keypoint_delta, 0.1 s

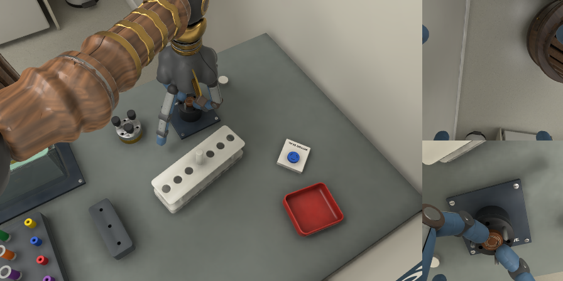R -38 636 475, 0 100 0, -87 0 49, 20, tips 0 -20 162, 120 0 175, 0 20 162, -116 0 177. L -164 578 963, 0 100 0, -6 0 -100, 195, tips 0 110 179, 110 0 179, 0 -110 179, -110 0 179. Base. Camera 688, 2 86 50, 100 -2 0

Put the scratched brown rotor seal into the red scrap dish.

R500497501487499507513500492t500513490i494500502m501481485r503500502 L500500500499500500499499500 B500500500
